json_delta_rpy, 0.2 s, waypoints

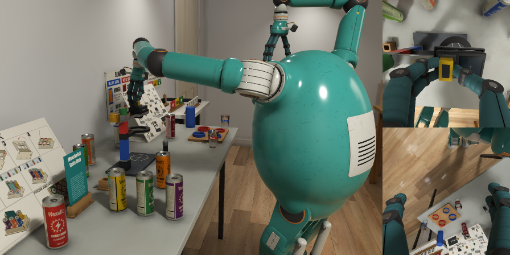R 243 -184 461, 0 0 -100, 0 100 0, 126, tips 0 -75 146, 12 74 147, -12 74 147. L 618 297 275, 9 12 -99, 56 -83 -5, 15, tips 0 16 144, 12 -16 146, -12 -16 146. Base. Camera -602 1010 523, 74 -62 -25, -64 -77 0

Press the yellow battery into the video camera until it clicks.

{"right": {"position": {"x": 0.0, "y": 0.5, "z": 0.7}, "rotation": {"roll": 0.0, "pitch": -0.1, "yaw": 0.0}}, "left": {"position": {"x": 0.0, "y": 2.3, "z": 1.0}, "rotation": {"roll": 0.1, "pitch": 0.0, "yaw": 0.0}, "grip": 0.00, "thumb": {"thumb_x": 0.0, "thumb_y": -35.7, "thumb_z": -22.7}, "index": {"index_x": 0.0, "index_y": 29.4, "index_z": -15.1}, "middle": {"middle_x": 0.0, "middle_y": 32.5, "middle_z": -16.6}}, "base": {"forward": 0.0, "left": -0.1, "turn_left": 0.0}}
